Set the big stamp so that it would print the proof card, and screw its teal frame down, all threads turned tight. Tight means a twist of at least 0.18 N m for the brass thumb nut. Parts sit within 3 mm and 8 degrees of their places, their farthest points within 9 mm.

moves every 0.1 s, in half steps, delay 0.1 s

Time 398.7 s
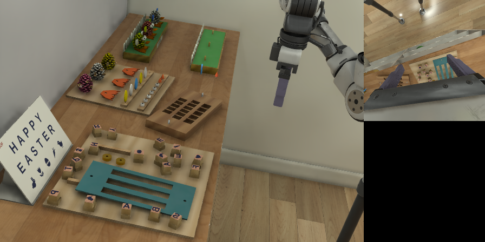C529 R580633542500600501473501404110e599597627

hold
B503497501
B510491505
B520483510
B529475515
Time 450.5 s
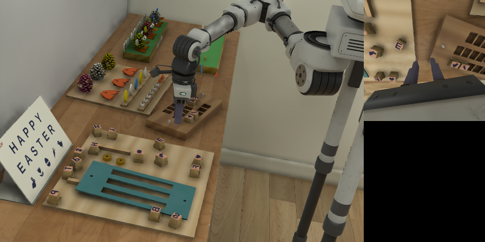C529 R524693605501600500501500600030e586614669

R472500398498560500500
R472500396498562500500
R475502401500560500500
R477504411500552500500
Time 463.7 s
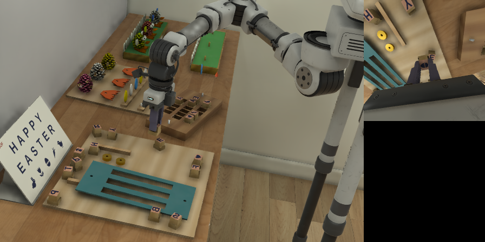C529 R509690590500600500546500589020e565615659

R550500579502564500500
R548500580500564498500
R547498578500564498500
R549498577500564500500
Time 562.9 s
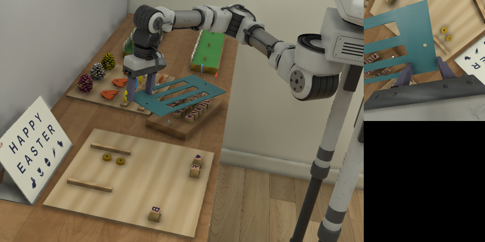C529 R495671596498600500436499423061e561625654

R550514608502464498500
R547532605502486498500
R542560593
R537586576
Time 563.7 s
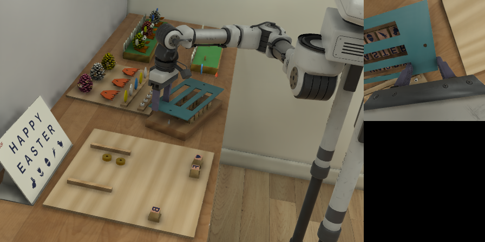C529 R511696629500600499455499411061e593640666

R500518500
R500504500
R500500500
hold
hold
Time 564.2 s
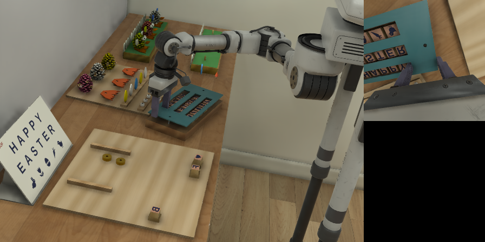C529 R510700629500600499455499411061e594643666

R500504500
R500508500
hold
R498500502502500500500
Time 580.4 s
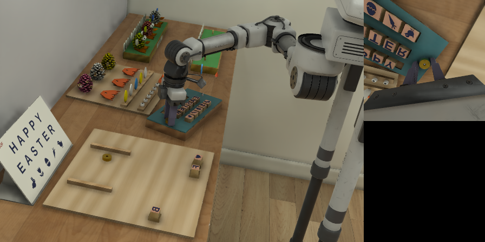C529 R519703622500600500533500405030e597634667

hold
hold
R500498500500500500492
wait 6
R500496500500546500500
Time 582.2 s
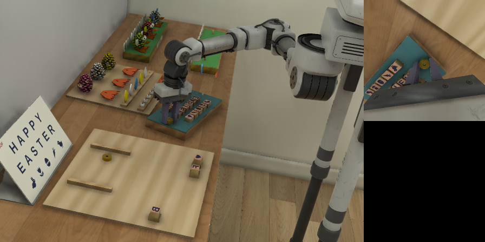C529 R519703622500600500411500455026e597636667

R500498500500608500500
R500496500500608500500
R500496500500608500500e502514500
R500496500500608500500
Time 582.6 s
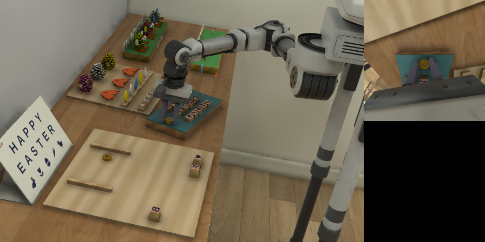C529 R519703622500600500406500534026e597638667

R500498500500608500500
R502496500500608500500
R502496500500608500500e500514498
R500496500500608500500
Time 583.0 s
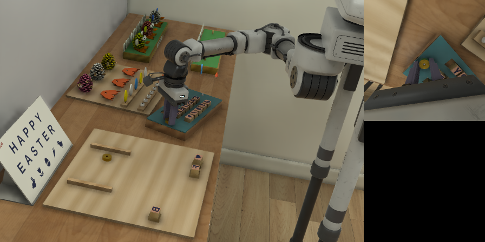C529 R519703622500600499460501592026e597640666

R500496500500608500500
R500496500500608500500
R502498500502608500500e500514498
R502498500502608500500
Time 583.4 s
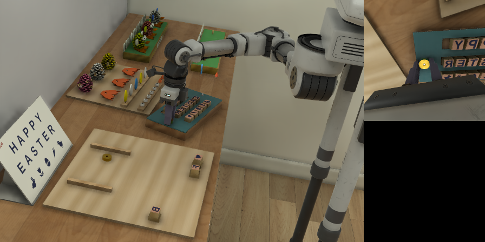C529 R519703622500600499539501592026e598643666

R500496500500608500500
R500496502500608500500
R500496502500608500500e502518498
R500496500500608500500
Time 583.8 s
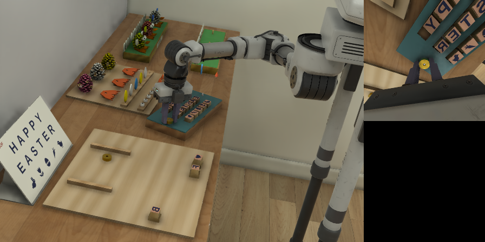C529 R519703622500600500594500535026e598647666

R502498500500608500500
R502498500500608500500
R500496500500600500510e499520496
R500496500500568500507
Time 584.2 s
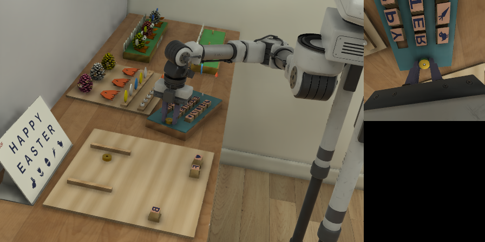C529 R519703622500600500590500457026e598651665

hold
R500496500500468500500
R500498500500418500500
R500502500500396500500
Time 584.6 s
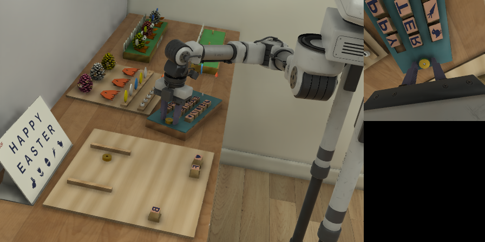C529 R519703622500600500590500455034e598652665

R500500500500392500500e498484502
R500498500500392500500
R500500500500392500500
R500500500500392500500
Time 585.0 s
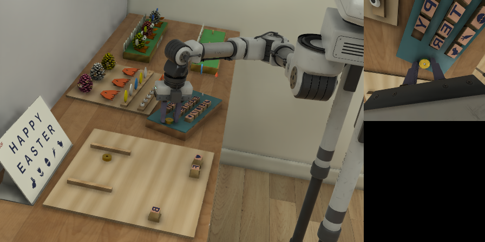C529 R519703622500600500594500534033e598648666

R500500500500392500500e500486502
R500500500500392500500
R500500500500392500500
R500500500500392500500
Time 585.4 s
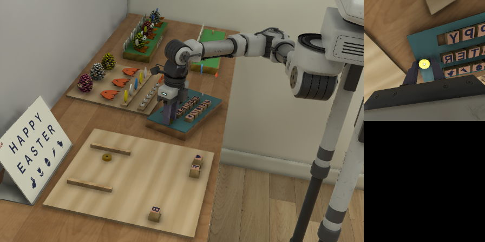C529 R519703622500600500540500592033e598644666

R500500500500392500500e498490500
R500500500500392500500
R500500500500392500500
R500500500500392500500
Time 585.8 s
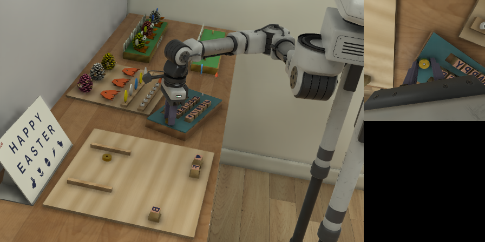C529 R519703622500600500460500592033e597641666

R500500500500392500500e502494502
R500500500500392500500
R500498500500392500500
R500498500500392500500
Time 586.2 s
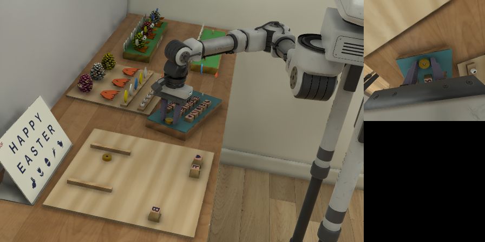C529 R519703622500600500406500534033e597639667

R500500500500392500500e500494500
R500500500500392500500
R500500500500392500500
R500500500500392500500
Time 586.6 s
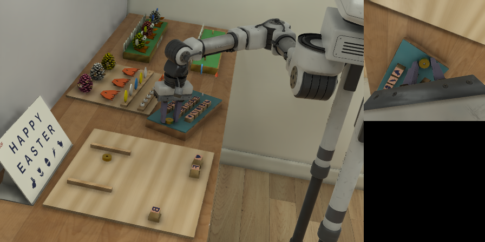C529 R519703622500600500411500455033e597636667

R500500500500392500500e500494500
R500500500500392500500
R500500500500394500500
R500500500502394500500e496494501
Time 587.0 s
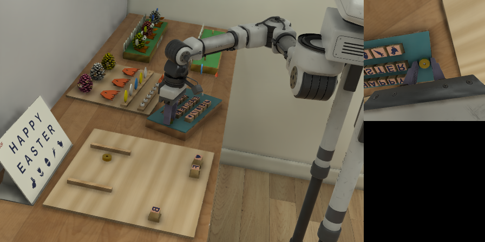C529 R519703622500600500472499404033e597634667

R500500500502398500486
R500500500500430500500
R500500500500466500500
R500500500500488500500
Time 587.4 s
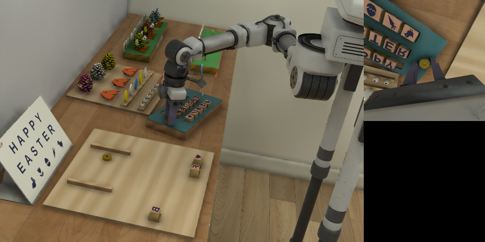C529 R519703622500600500532500405033e597633667

hold
hold
hold
R500500500500500500492
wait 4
R500502500
hold
hold
R500502500500546500500
R500502500500590500500e498510500
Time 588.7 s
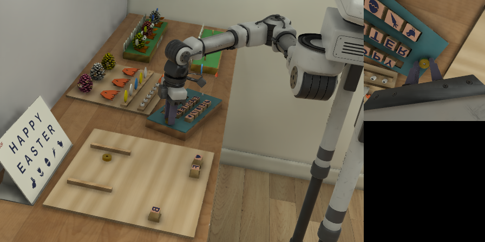C529 R519703622500600500535500406026e597633667

R500502500500606500500
R500502500500608500500
R500502500500610500500e498512498
R500504500498610500500
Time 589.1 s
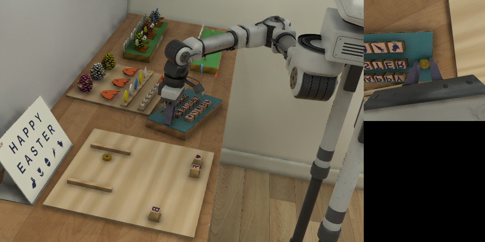C529 R519703622500600500463500407026e597634667

R500504500498608500500
R500504500500608500500
R500504500500608500500
R500504500500608500500e498516498
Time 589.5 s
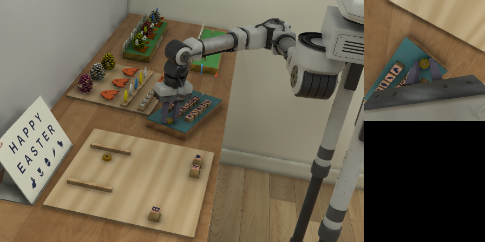C529 R519703622500600500407500464026e597636667

R500504500500608500500
R500504500500608500500
R500504500500608500500
R500504500500608500500e500518498
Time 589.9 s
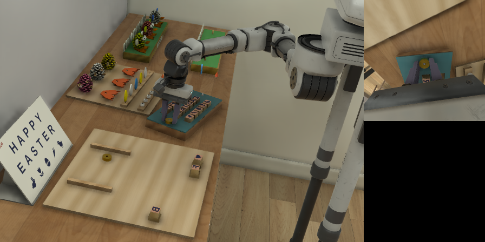C529 R519703622500600500410500543026e597638667

R500504500500608500500
R500504500500608500500
R500504500500608500500
R500504500500608500500e504520499
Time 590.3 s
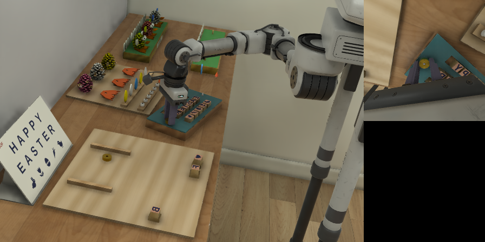C529 R519703622500600500469500595026e597641666

R500506500500608500500
R500506500500608500500
R500506500500608500500
R500506500500608500500e503522497
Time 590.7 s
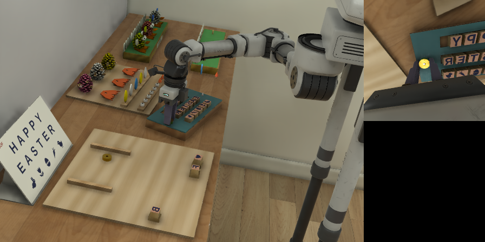C529 R519703622500600500548500588026e598645666

R500506500500608500500
R500506500500608500500
R500506500500608500500
R500506500500608500500e505528497
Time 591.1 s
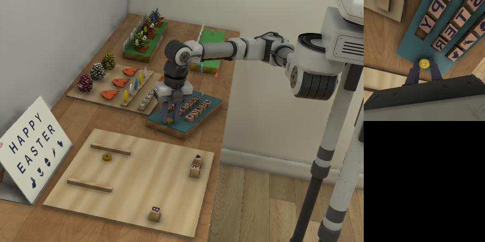C529 R519703622500600500597500526026e598648665

R500506500500608500500
R500506500500602500510
R500506500500570500507
hold
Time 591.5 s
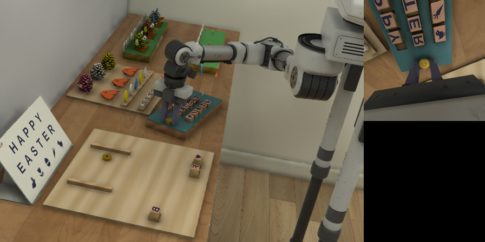C529 R519703622500600500586500449026e598653665

R500506500500468500500
R500506500500416500500
R500500500500394500500e501484504
R500498500500392500500
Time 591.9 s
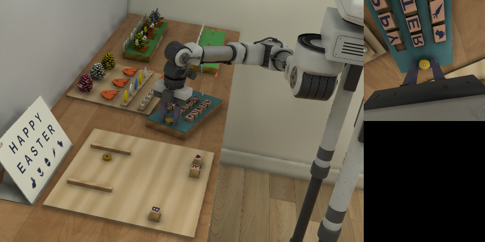C529 R519704622500600500594500465033e598652665

R500500500500392500500
R500500500500392500500
R500500500500392500500
R500500500500392500500e500488502
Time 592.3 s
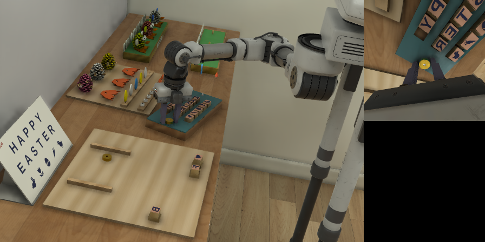C529 R519704622500600500590500544033e598647666

R500500502500392500500
R500500500500392500500
R500500500500394500500
R500500500500392500500
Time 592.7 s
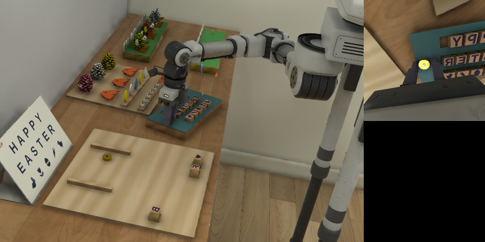C529 R519704622500600500530500596033e598644666

R500500500500392500500e502494502
R500500500500392500500
R500500500500392500500
R500500500500392500500
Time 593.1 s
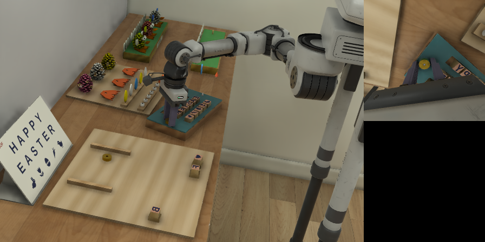C529 R519704622500600500451500587033e597641666

R500500500500392500500
R500500500500392500500e500496500
R500500500500392500500
R500500500500392498500
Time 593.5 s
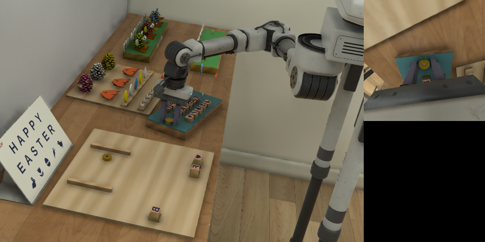C529 R519704622500600500403500524033e597638667

R500500500500392498500
R498500500500392500500
R498500500500392500500e498492500
R500500500500392500500
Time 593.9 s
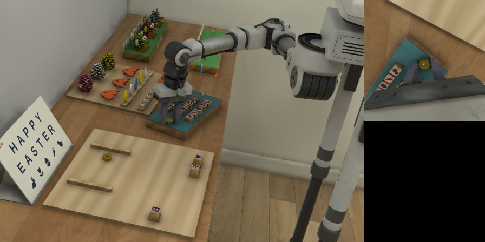C529 R519704622500600500416500446033e597635667

R500500500500392500500
R500498500500394500500
R500500498500394500500e498496500
R500500500500398500486
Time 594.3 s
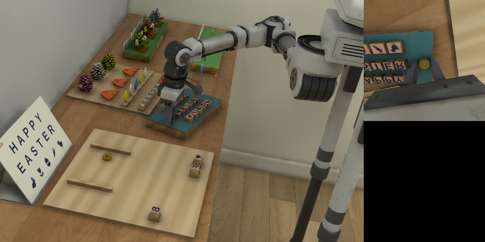C529 R519704622500600500481500402033e597633667

R500500500500430500500
R500500500500466500500
R500500500500488500500
hold
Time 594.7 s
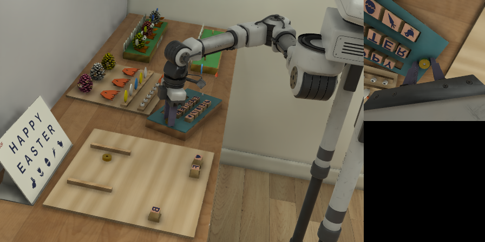C529 R519704622500600500534500406033e597633667

hold
hold
R500500500500500500492
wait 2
R500500500500546500500
R500500500500590500500e498508500
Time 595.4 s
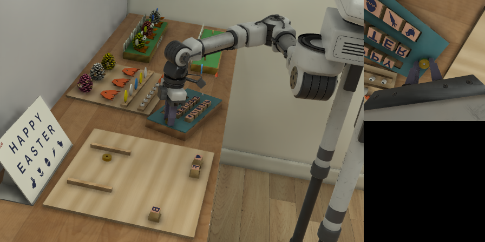C529 R519704622500600500531500405026e597633667

R500500500500606500500
R502500500500608500500
R502500500500608500500e502514500
R502500500500608500500
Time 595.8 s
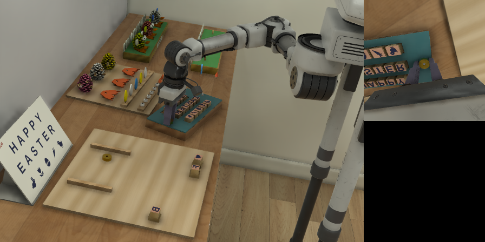C529 R519704622500600500453500412026e597634667

R500500500500608500500
R500500498500608500500
R500500498498608500500
R500500498498608500500
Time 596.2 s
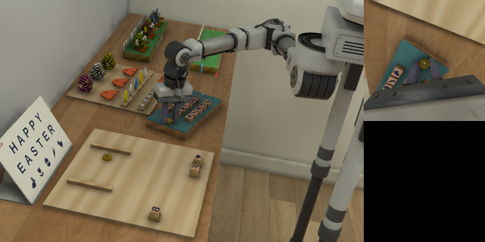C529 R519704622500600500404500473026e597636667

R500500498500608500500e500514500
R500500498500608500500
R500500498500608500500
R500500498498608502500
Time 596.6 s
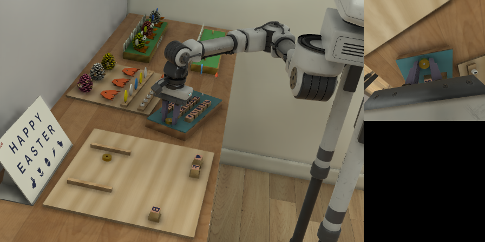C529 R519704622500600500414500552026e597639667

R498500498498608502500e502518498
R498500498500608500500
R498500498500608500500
R498500500500608500500e500518498
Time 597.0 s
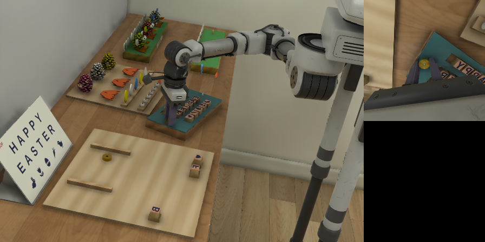C529 R519704622501600500479500598026e597641666

R498500500500608502500
R498500500500608502500
R498500500500608500500
R498500500500608500500e502520498
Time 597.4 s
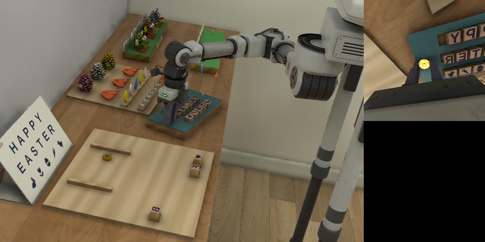C529 R519704622500600500556500583026e598645666

R498500500500608500500
R498500502500608500500
R500500502502608500500
R500500502502608500500e499520496
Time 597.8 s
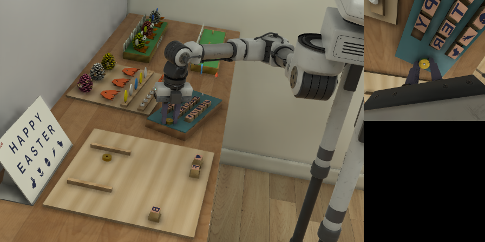C529 R519704622500600499599500516026e598648665

R500500502500608500500
R500500502500602500510
R500500502500570500507
hold
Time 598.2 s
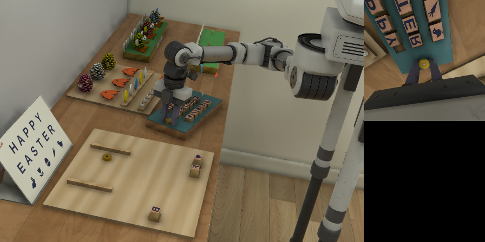C529 R518704622500600500583500444026e598653665

R502500502500468500500
R502500500500418500500e496488501
R500500500500398500500
R498500500500394500500
